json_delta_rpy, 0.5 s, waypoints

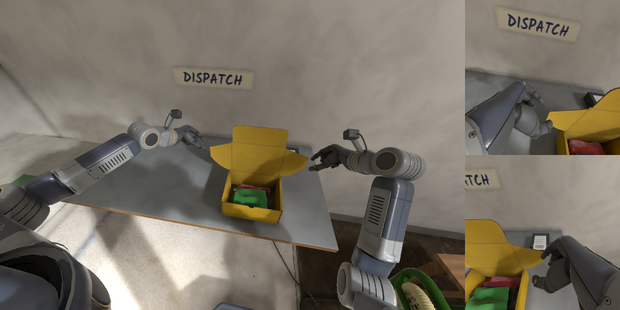R 580 -194 267, 15 59 -79, 96 -26 -1, 24, tips 15 19 124, 15 74 125, 7 43 74, -10 40 66, -22 39 59. L 623 227 267, 24 -67 -71, -94 -34 0, 24, tips 15 -19 124, 15 -74 125, 6 -43 74, -9 -40 66, -21 -39 60. Base. Head 10 42. Camera 116 15 687, 73 13 -67, 17 -98 0

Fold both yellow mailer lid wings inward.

{"right": {"position": {"x": 38.1, "y": -23.2, "z": -0.3}, "rotation": {"roll": 6.6, "pitch": -2.3, "yaw": -4.6}, "thumb": {"thumb_x": 0.1, "thumb_y": 0.0, "thumb_z": 0.0}, "index": {"index_x": 0.0, "index_y": 0.1, "index_z": 0.0}, "middle": {"middle_x": -0.1, "middle_y": 0.2, "middle_z": -0.7}, "ring": {"ring_x": 0.0, "ring_y": 0.1, "ring_z": -0.2}, "little": {"little_x": 0.7, "little_y": 0.5, "little_z": 0.4}}, "left": {"position": {"x": 0.2, "y": 0.0, "z": -0.1}, "rotation": {"roll": 0.0, "pitch": -0.1, "yaw": -0.1}, "thumb": {"thumb_x": 0.1, "thumb_y": 0.3, "thumb_z": -0.3}, "index": {"index_x": -0.1, "index_y": 0.1, "index_z": 0.3}, "middle": {"middle_x": -0.8, "middle_y": -0.1, "middle_z": -0.3}, "ring": {"ring_x": 0.0, "ring_y": 0.1, "ring_z": -0.1}, "little": {"little_x": 0.2, "little_y": 0.0, "little_z": 0.0}}, "base": {"forward": 0.1, "left": 0.2, "turn_left": 0.0}}
